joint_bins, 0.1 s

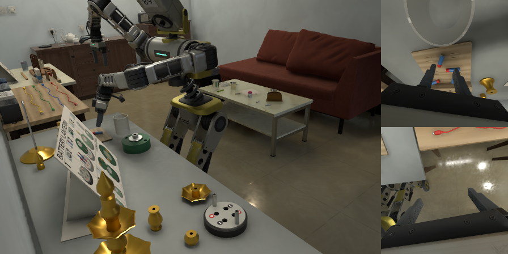R joints 142 11 93 111 42 64 72, 160 -554 275, 0 0 -100, 0 -100 0, 110. L joints 83 -12 -102 81 -112 69 -115, 386 -182 76, 26 -18 -95, 56 83 -1, 42. Torso joints 358. Base. Camera 904 1127 614, -58 -70 -41, -75 66 -6

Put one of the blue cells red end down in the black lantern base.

128 128 128 128 128 128 128 255 126 127 126 127 125 124 125 96 128 128 128 128
